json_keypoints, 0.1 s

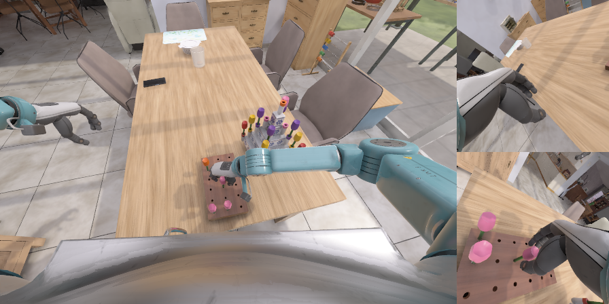R 337 11 119, 0 0 -100, 43 90 0, 38, tips 15 20 124, 21 73 126, 4 73 125. L 419 401 319, 0 0 -100, -99 10 0, 41, tips 15 -19 124, 21 -75 126, 4 -75 125. Base. Head -2 57. Camera 112 -2 672, 54 -2 -84, -4 -100 0
{"right": {"points": [336.8, 11.6, 239.4, 324.2, -15.3, 119.6, 349.5, 37.3, 119.3], "thumb": [15.0, 19.8, 124.0], "index": [21.0, 73.4, 125.6], "middle": [4.0, 72.8, 125.0]}, "left": {"points": [418.6, 400.5, 438.6, 388.3, 403.9, 318.5, 449.4, 397.6, 318.6], "thumb": [14.7, -18.9, 124.0], "index": [21.1, -75.4, 125.6], "middle": [3.8, -75.2, 125.4]}, "base": [0.0, 0.0, 0.000], "head": [-0.035, 0.999]}

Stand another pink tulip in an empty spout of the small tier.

{"right": {"points": [336.7, 11.5, 236.3, 324.3, -15.3, 116.4, 349.5, 37.1, 116.2], "thumb": [14.8, 19.8, 123.9], "middle": [4.0, 73.3, 125.8]}, "left": {"points": [418.6, 400.6, 438.6, 388.0, 403.9, 318.6, 449.6, 397.6, 318.7], "thumb": [14.8, -18.7, 124.0], "index": [21.0, -76.0, 125.5], "middle": [3.8, -75.9, 125.3]}, "base": [-0.1, 0.2, 0.000]}
